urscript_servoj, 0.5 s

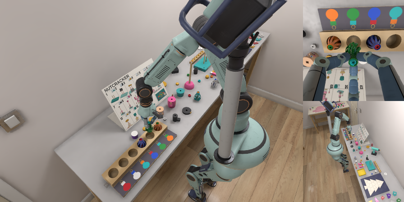R joints -42 16 117 -8 42 -11, 305 276 157, 0 -1 -100, 53 85 -1, 17, tips 0 -16 147, 14 8 147, -15 9 146. Torso joints 282. Base. Camera -166 748 970, 49 -53 -70, -77 -63 -6
servoj([-0.7257, 0.2791, 2.0418, -0.1349, 0.7354, -0.1865])
rq_move(224)
set_thumb([0.000, -0.016, 0.147])
set_index([0.014, 0.008, 0.147])
set_middle([-0.015, 0.009, 0.146])
set_torso([0.282])
set_base([0.000, 0.000, 0.0000])

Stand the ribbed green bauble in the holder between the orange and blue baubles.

servoj([-0.7142, 0.3615, 2.0733, -0.1507, 0.6182, -0.1758])
rq_move(250)
set_thumb([0.000, -0.013, 0.146])
set_index([0.012, 0.006, 0.146])
set_middle([-0.013, 0.007, 0.145])
